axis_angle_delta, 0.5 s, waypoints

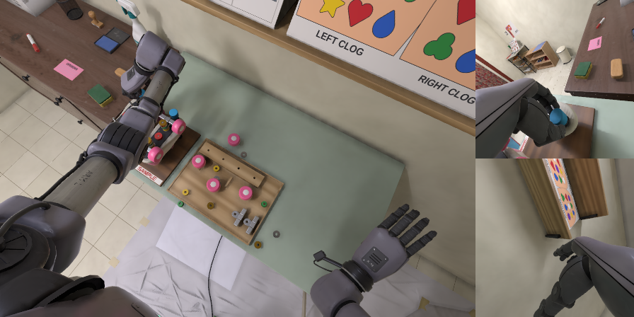R 445 -255 299, 75 -49 -44, 57 16 80, 96, tips 15 -12 123, 26 105 124, 5 106 125, -16 106 122, -40 102 103. L 464 611 162, 1 0 -100, 71 -70 1, 30, tips 16 -26 124, 23 -72 125, 5 -71 125, -12 -42 57, -28 -40 51. Base. Head 33 69. Camera 207 30 869, 30 20 -93, 54 -84 0

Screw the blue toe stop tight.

right position: -0.1 0.1 -0.1; rotation: 0.82 0.49 -0.29 0.4; index: 0.0 0.0 0.0; middle: 0.0 0.0 0.0; ring: 0.0 0.0 0.0
left position: -0.3 -0.1 -0.1; rotation: 0.03 0.43 0.90 1.3; gripper: 3.4; thumb: -0.1 0.4 0.0; index: 0.0 0.0 0.0; middle: 0.0 0.0 0.0; ring: 0.0 0.2 0.9; little: 0.0 0.2 0.8
base: 0.0 0.0 0.0
head: -0.2 0.0
